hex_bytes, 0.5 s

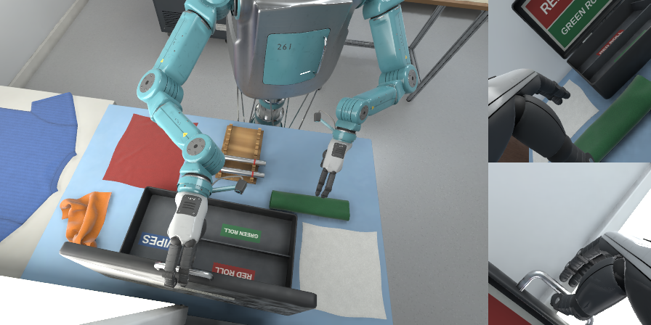R -90 476 28, -14 60 -79, -10 -80 -59, 20, tips 16 28 124, 21 61 124, 4 65 124. L 266 707 318, -6 98 -20, 28 21 94, 96, tips 15 12 123, 21 -105 125, 4 -106 125. Base. Camera 1683, 3 89 46, 100 -3 0

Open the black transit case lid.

85572A67D9388387E09FE7F678B80780284980A80083580D8008008008008008000008008008008008008008008008007FB8017FE
